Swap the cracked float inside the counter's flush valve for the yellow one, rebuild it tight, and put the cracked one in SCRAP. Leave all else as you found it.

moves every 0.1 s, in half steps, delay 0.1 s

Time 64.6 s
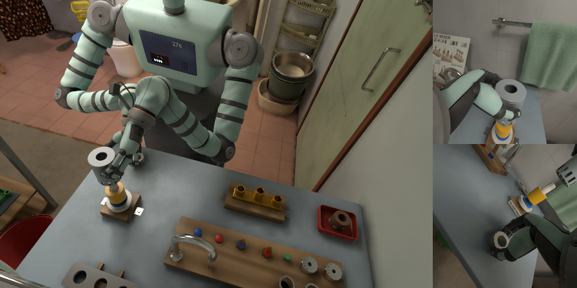C548 R443668379500600499499499400033t513515604i517561605m503560605e376646427 L442619336428563472464501593052t513493604i518429605m503428605e513648377

L502498502502502500500
Lt500484499
hold
Rt500515497 L500498502
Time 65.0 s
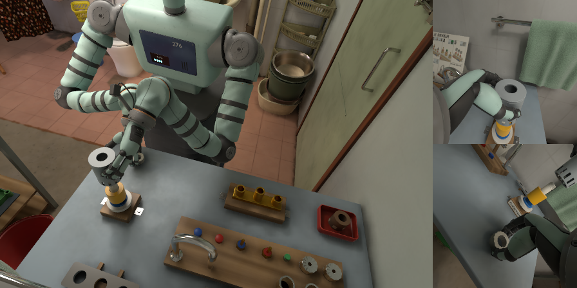C548 R443668379500600499499499400033t513515604i517561605m503560605e376646427 L442619336428564473465500594052t513493604i518429605m503428605e513648378

L502506500498500502500
L502514500
L502518500
L502522500
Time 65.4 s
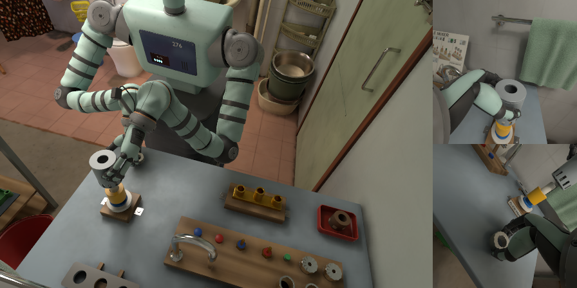C548 R443668379500600499499499400033t512515604i517561605m503560605e376646427 L442622336427563473465501594052t512493604i518429605m503428605e516649378

L502534502
L502544502e540508503
L502550502e542506503
L502550502e536508509
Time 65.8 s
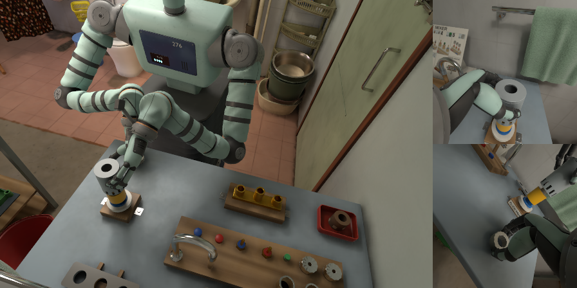C548 R443668379500600499499499400033t512515604i517561605m503560605e376647427 L442632336427563472465501594052t512493604i518429605m503428605e524651379

L502550502e534508511
L500550502e530506509
L500544502e524504507
L500532500t501488499i500507500m500504499
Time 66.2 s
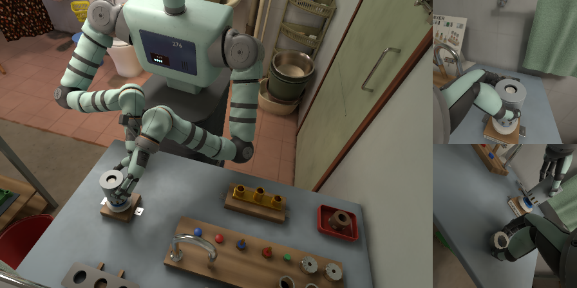C548 R443668379500600499499499400033t512515604i517561605m503560605e376646427 L442643336427563472465501594052t513493605i518428605m503428605e530652382

L502518502500500500500t500496500i500503500m500502500
L502504502t499501500i500499500m500499500
L500498502t499502500m500499500
Lt499502500i500498500m500498500
